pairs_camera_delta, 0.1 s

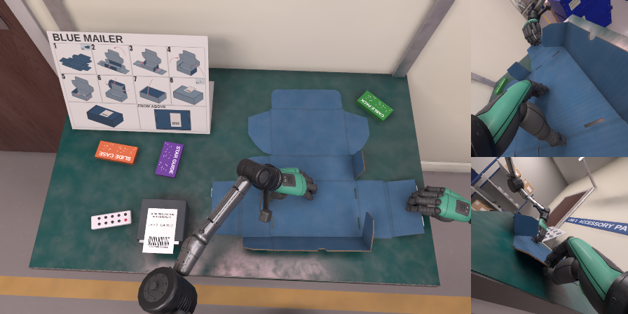R 482 141 1074, -67 4 74, -70 -40 -60, 0, tips 15 40 124, 20 54 125, 4 55 125, -13 53 122, -28 52 109. L 152 113 1101, 2 37 93, -100 8 -1, 96, tips 15 11 122, 21 -106 124, 4 -107 125, -13 -107 122, -28 -104 102. Base. Camera 1848, 0 -40 -91

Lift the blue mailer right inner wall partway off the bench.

R: position x=-3 y=-6 z=-8 rotation rx=-1.0 ry=+0.3 rz=-0.7 grip=+1 thumb thumb_x=+2 thumb_y=+18 thumb_z=-7 index index_x=+0 index_y=-11 index_z=-5 middle middle_x=+1 middle_y=-7 middle_z=-4 ring ring_x=+1 ring_y=-6 ring_z=-3 little little_x=+0 little_y=+0 little_z=+0 | L: position x=-1 y=+7 z=+15 rotation rx=-0.9 ry=-1.1 rz=+0.3 thumb thumb_x=+1 thumb_y=-3 thumb_z=+1 middle middle_x=-2 middle_y=-2 middle_z=+2 | base forward=+0 left=+0 turn_left=+0.0
